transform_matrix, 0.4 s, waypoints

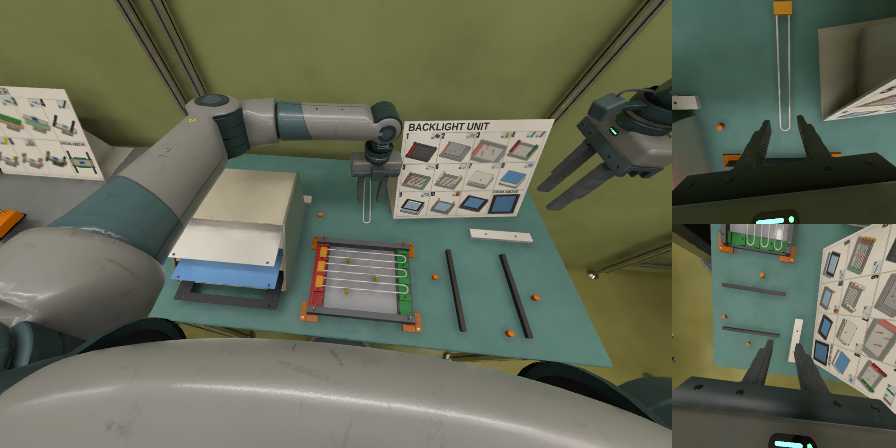R 475 -419 267, 0 0 -100, 100 0 0, 40. L 586 -54 78, -1 0 -100, 13 -99 -1, 49. Base. Head 6 57. Camera 125 4 636, 54 6 -84, 10 -100 0
right matrix: -0.004 1.000 -0.002 0.475 1.000 0.004 -0.004 -0.419 -0.004 -0.002 -1.000 0.267; gripper: 0.040
left matrix: 0.991 0.131 -0.012 0.586 0.131 -0.991 0.004 -0.054 -0.011 -0.006 -1.000 0.078; gripper: 0.049
base: 0.000 0.000 0.000
head: 0.099 0.999

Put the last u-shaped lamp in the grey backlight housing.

left matrix: 1.000 0.001 -0.003 0.604 0.001 -1.000 -0.001 -0.055 -0.003 0.001 -1.000 0.048
head: 0.097 0.997
